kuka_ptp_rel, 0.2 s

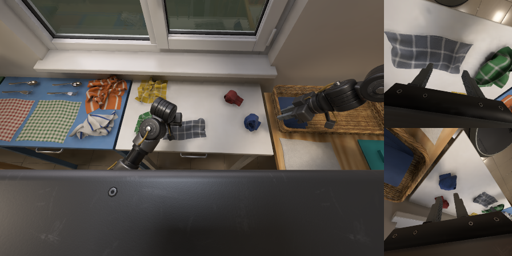R joints 77 73 -98 116 -49 -7 74, 445 -378 979, 24 33 -91, -80 60 0, 28. L joints 9 3 -32 106 4 -101 27, 454 98 867, 22 -1 -98, 3 100 0, 70. Torso joints 864. Base. Head 0 64. Camera 112 0 1539, 44 0 -90, 0 -100 0

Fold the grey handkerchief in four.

R: PTP_REL {A1 0.01, A2 0.03, A3 0.01, A4 0.11, A5 -0.02, A6 -0.07, A7 0.06}
L: PTP_REL {A1 2.01, A2 -1.55, A3 -2.46, A4 -1.28, A5 0.05, A6 -1.70, A7 2.36}
L: GRIP(76.8)
